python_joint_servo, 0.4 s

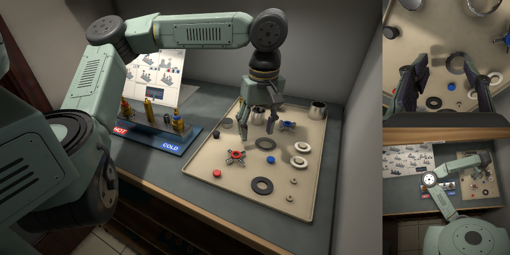R joints -43 111 80 114 67 91 63, 630 -128 54, -1 1 -100, 70 -71 -1, 62. Torso joints 582. Base. Camera 190 -288 403, 61 53 -59, 61 -79 -9
arm.servo_j([-0.757, 1.930, 1.391, 1.989, 1.166, 1.588, 1.099])
arm.gripper.move(0.062)
torso.move(0.582)
base.move(0.000, 0.000, 0.000)

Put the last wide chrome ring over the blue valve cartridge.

arm.servo_j([-0.680, 1.919, 1.438, 1.953, 1.199, 1.557, 1.070])
